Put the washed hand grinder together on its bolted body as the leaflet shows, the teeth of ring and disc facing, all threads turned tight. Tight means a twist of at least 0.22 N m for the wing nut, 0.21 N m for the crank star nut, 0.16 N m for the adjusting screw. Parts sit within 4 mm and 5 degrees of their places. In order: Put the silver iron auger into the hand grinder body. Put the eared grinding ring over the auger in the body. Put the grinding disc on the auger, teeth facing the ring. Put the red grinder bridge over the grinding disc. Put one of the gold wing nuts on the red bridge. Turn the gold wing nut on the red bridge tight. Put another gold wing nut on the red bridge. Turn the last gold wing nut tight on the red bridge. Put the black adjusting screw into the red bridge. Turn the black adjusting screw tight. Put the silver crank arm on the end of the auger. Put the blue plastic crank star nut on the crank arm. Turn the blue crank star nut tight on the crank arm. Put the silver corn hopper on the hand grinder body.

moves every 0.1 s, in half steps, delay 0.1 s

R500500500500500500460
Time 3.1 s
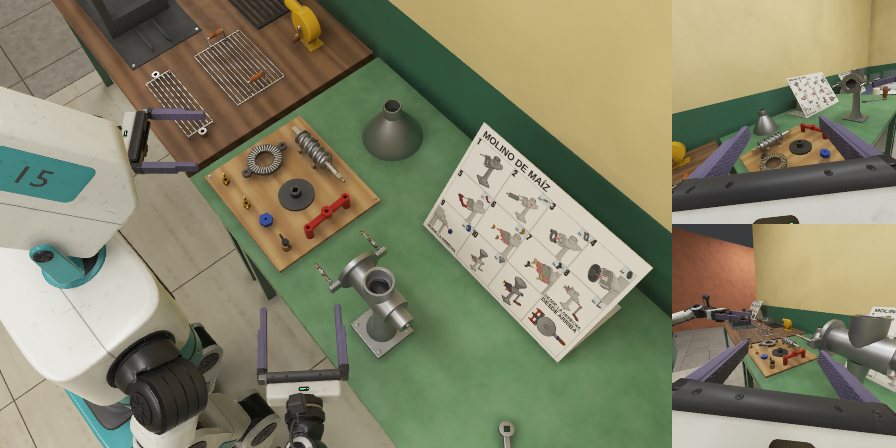C562 R460776352492507599599513507128e397792262 L401776453600507498498501400128e288789397

R509492493496500500460
R524482481492500497460
R547466463484500496460
R569452446476500495462
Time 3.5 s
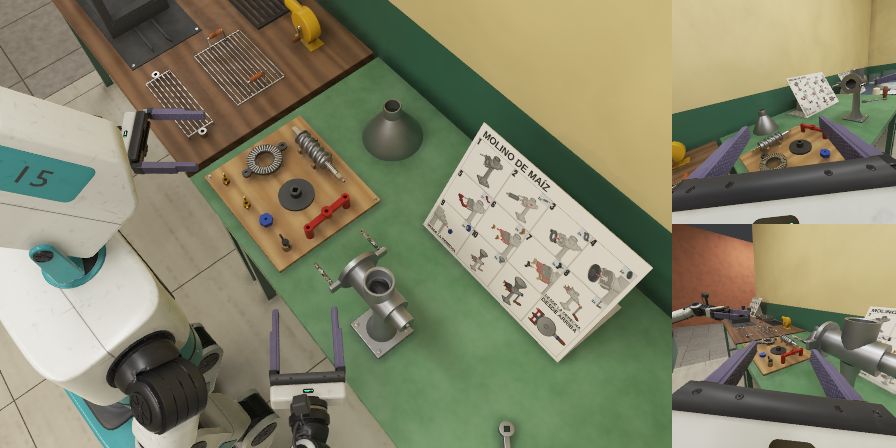C562 R464773349492512599599512506089e401792259 L401776453600507498498501400128e288789397

R580442437473500493500
R582438435473500491500
R580436435473500493500
R580438435471500492500
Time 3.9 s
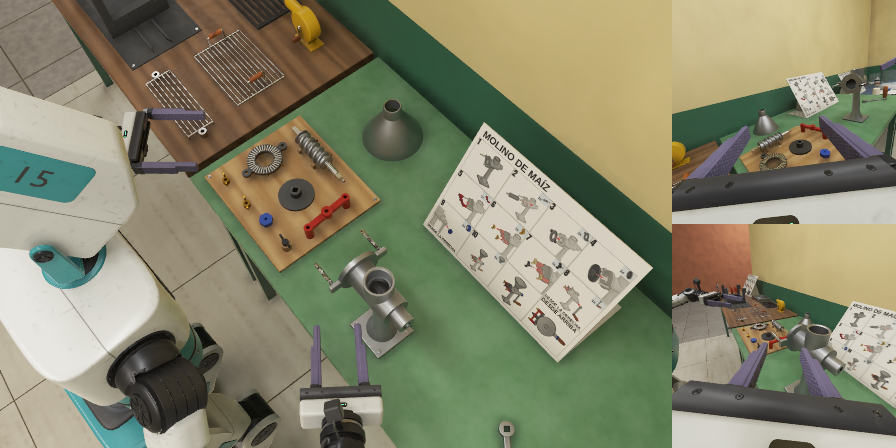C562 R481760335493532594600507505060e426783246 L401776453600507498498501400128e288789397

R582438433471500492500
R582438433473500493500
R576444439475500493500
R567452446477500493500
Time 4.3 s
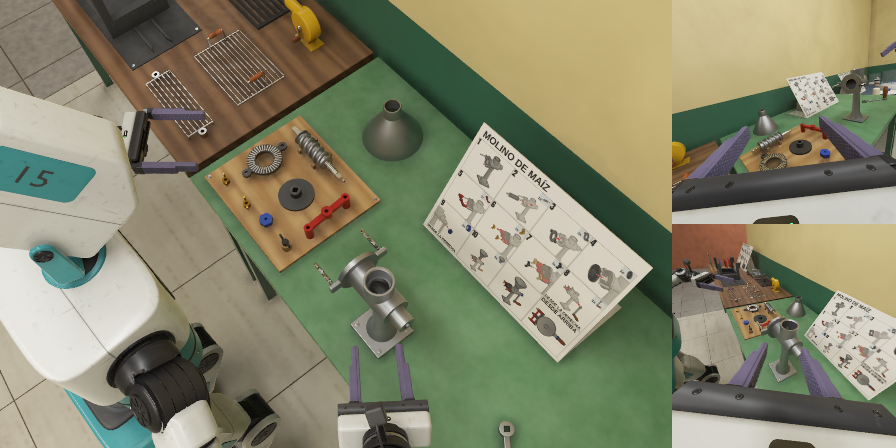C562 R498746321495552585600503504060e449764239 L401776453600507498498501400128e288789397

R554462456480500496500
R538474466486500496500
R527484477490500497500
R518490486494500499500
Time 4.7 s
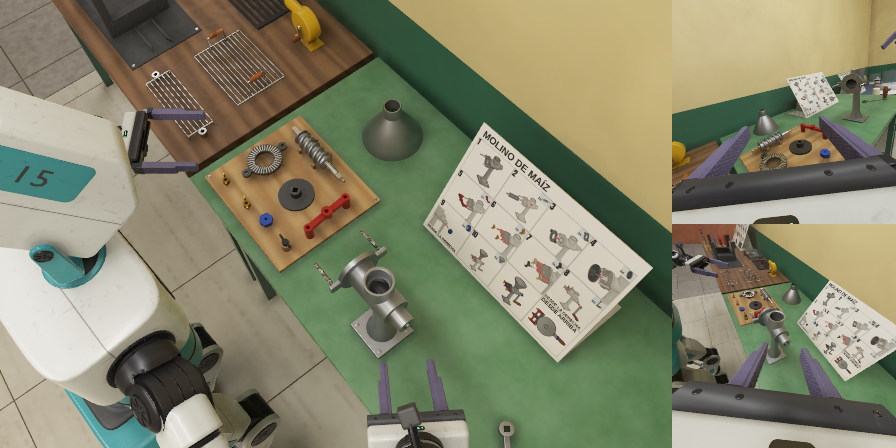C562 R509739312496562578600500504060e461750239 L401776453600507498498501400128e288789397

R509494493496500500500
hold
hold
hold
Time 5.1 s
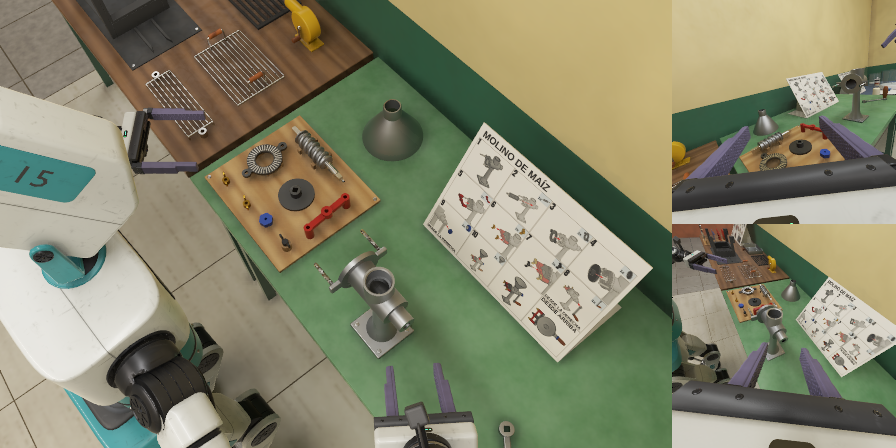C562 R510738311496564576600500505060e463747240 L401776453600507498498501400128e288789397

B498500496
B494500485
B487500470
R498500496 L500498498 B481501455
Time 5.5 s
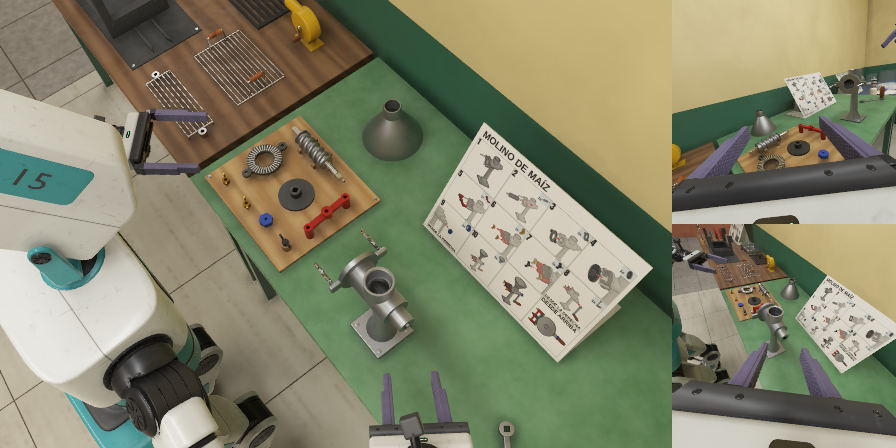C562 R508738305499564576600500502060e460747237 L404776451600507495495501400128e289789398

B476501444
L500500498 B473502435
R498500498 B471502430
B470502428
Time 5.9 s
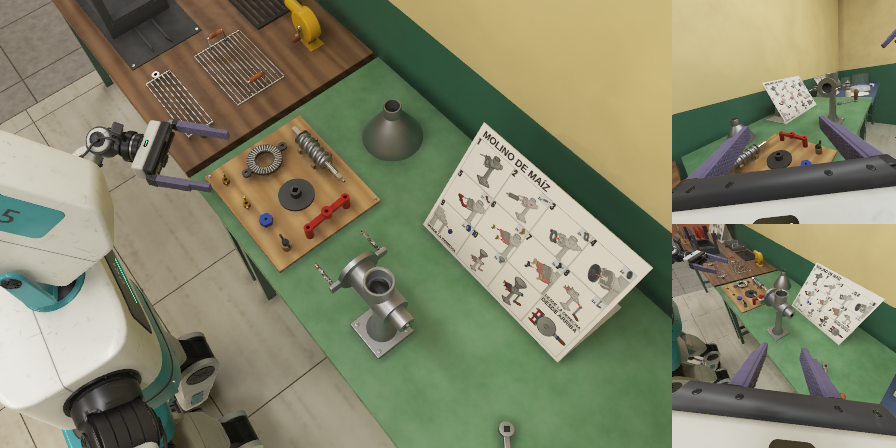C562 R492738274512564576599500484060e435747218 L415776436597507478478501403128e292789404

B470502430
B473502436
L500500502 B477501444
B481501455
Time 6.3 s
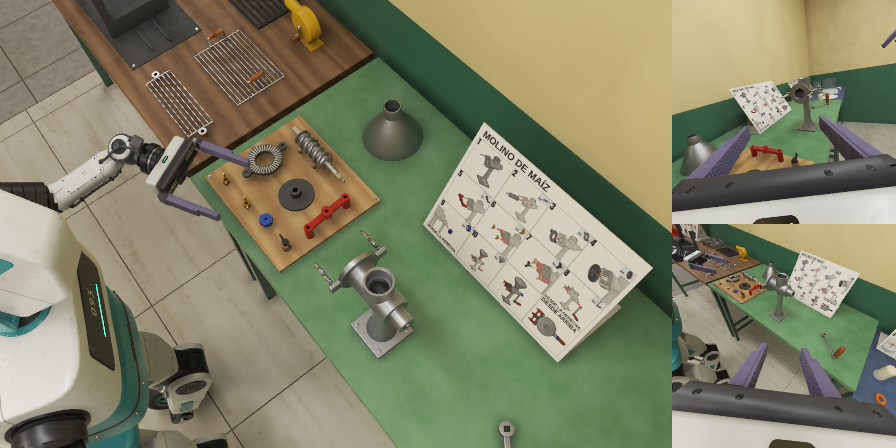C562 R466738243528564572593500464060e398747199 L424776417591507458458501409128e297789411

R504500502 B486500468
B493500482
L500502502 B502500495
R504502502 B513500501
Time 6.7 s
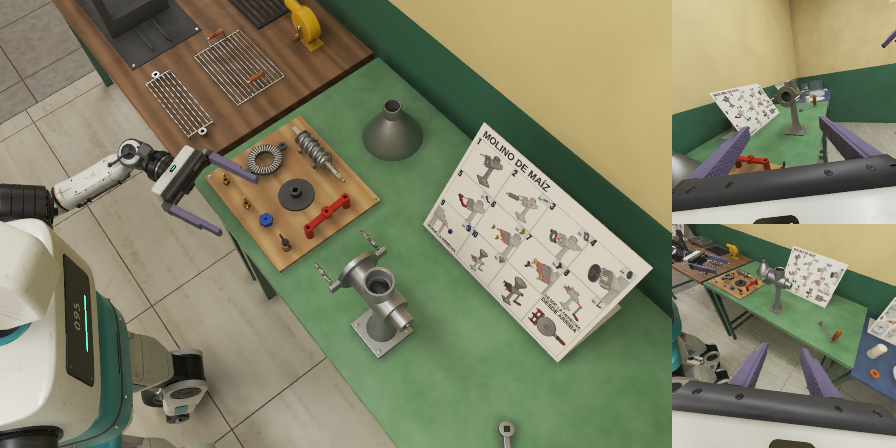C562 R454737232534564569590500456060e378747193 L427775409587507451451501413128e301789414

B526500501
B538500500
B548500500
L502500502 B556500500
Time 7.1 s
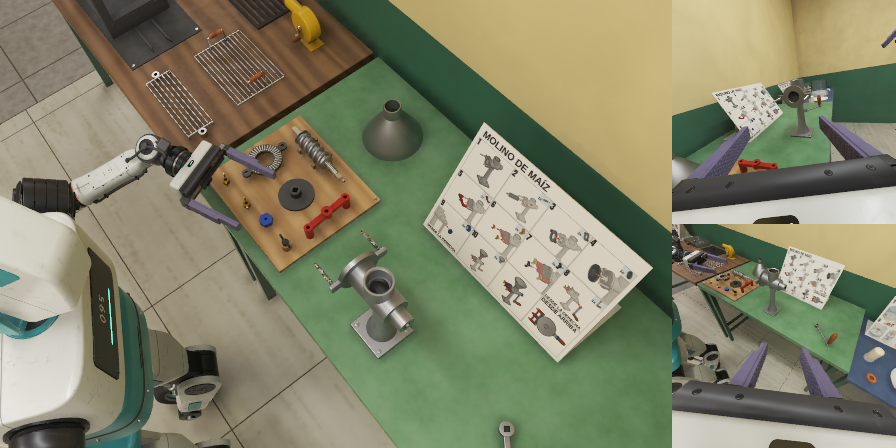C562 R467738235533564569590500456060e389747195 L438776413587507451451501413128e310789416

B561500500
B562500500
B561500500
B557500500
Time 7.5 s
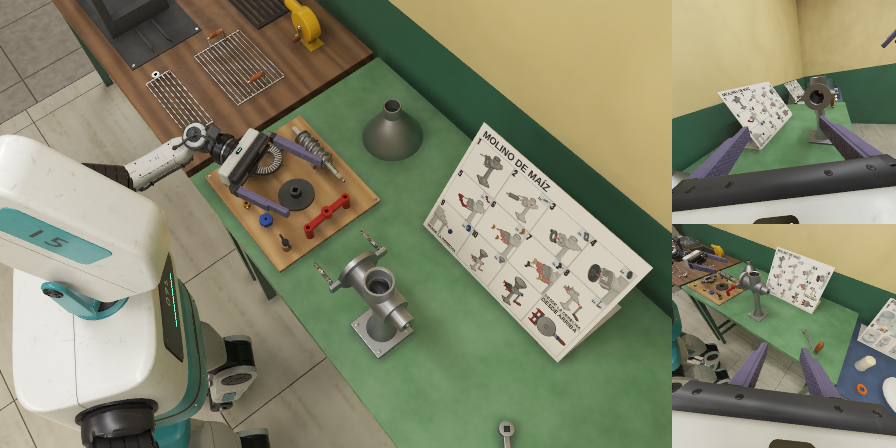C562 R493738242533564569590500457060e414747201 L464776419587507451451501413128e335788423

R500500500 B549500500
B539500500
B527500500
B515500500
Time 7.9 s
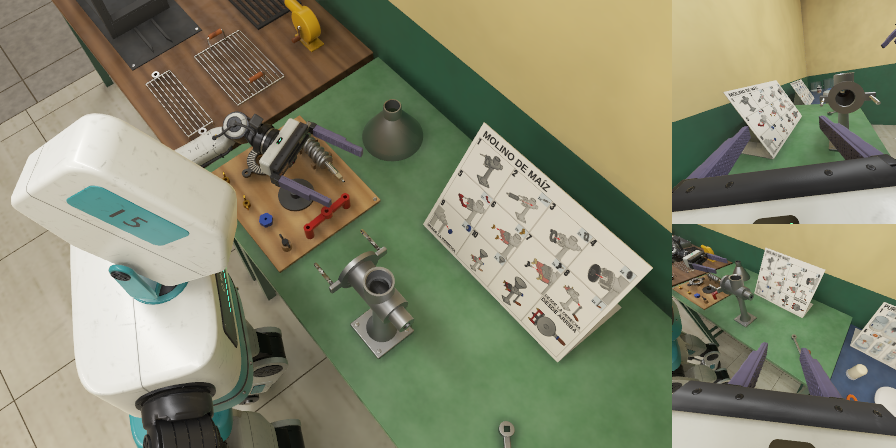C562 R513738247533564569590500457060e435747207 L484776424587507451451501413128e356789428

B504500503
B499500512
B499500524
R502500502 B500500537
